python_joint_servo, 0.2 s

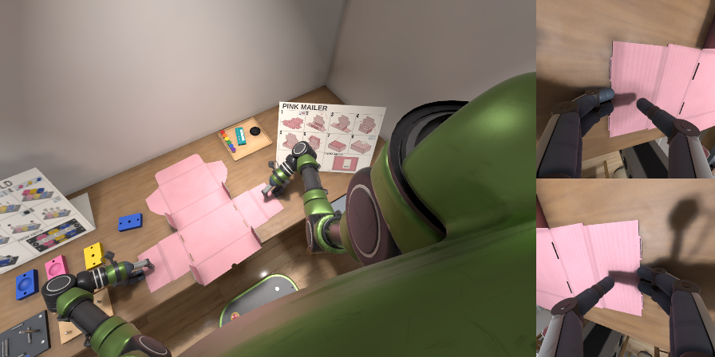R joints 28 8 72 55 -110 65, 449 -268 24, -1 37 -93, 4 -93 -37, 31, tips 0 -24 145, 12 24 146, -12 24 146. L joints 32 4 77 55 -110 67, 424 280 24, 2 -37 -93, 4 -93 37, 30, tips 0 24 145, 12 -24 147, -12 -24 147. Torso joints 726. Base. Camera 88 -35 915, 42 -26 -87, -52 -85 0
right.servo_j([0.482, 0.142, 1.254, 0.953, -1.926, 1.143])
right.gripper.move(0.031)
right.move_thumb(0.000, -0.024, 0.145)
right.move_index(0.012, 0.024, 0.146)
right.move_middle(-0.012, 0.024, 0.146)
left.servo_j([0.553, 0.070, 1.343, 0.965, -1.928, 1.166])
left.gripper.move(0.030)
left.move_thumb(0.000, 0.024, 0.145)
left.move_index(0.012, -0.024, 0.147)
left.move_middle(-0.012, -0.024, 0.147)
torso.move(0.726)
base.move(0.000, 0.000, 0.000)

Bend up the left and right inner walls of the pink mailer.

right.servo_j([0.473, 0.141, 1.247, 0.959, -1.918, 1.145])
right.move_thumb(0.000, -0.024, 0.146)
right.move_middle(-0.012, 0.023, 0.147)
left.servo_j([0.543, 0.067, 1.339, 0.971, -1.918, 1.168])
left.move_thumb(0.000, 0.024, 0.146)
left.move_index(0.012, -0.023, 0.146)
left.move_middle(-0.012, -0.023, 0.147)
